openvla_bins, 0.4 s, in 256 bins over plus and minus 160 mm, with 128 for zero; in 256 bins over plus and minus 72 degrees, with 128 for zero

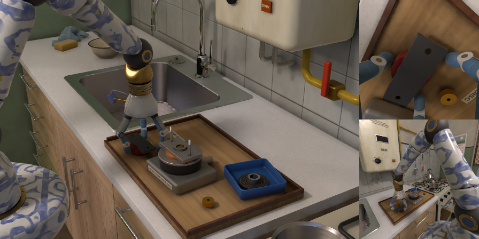R -96 63 1292, 2 90 44, 84 -26 48, 78, tips 0 -47 147, 41 24 147, -41 24 146. Base. Camera 660, -2 -90 -44

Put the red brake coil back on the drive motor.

128 128 128 128 128 128 100 128 131 128 118 122 128 138 122 129 128 128 128
